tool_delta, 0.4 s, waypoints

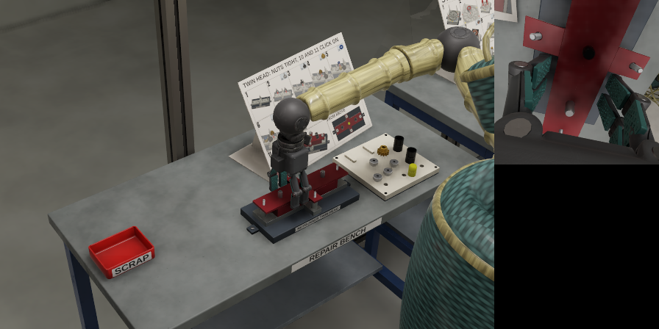R 105 1138 1387, 1 100 0, 59 0 -81, 74. Base. Camera 1211, 0 60 80, 100 0 0

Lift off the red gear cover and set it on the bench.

R500500499500500500460 B500500500
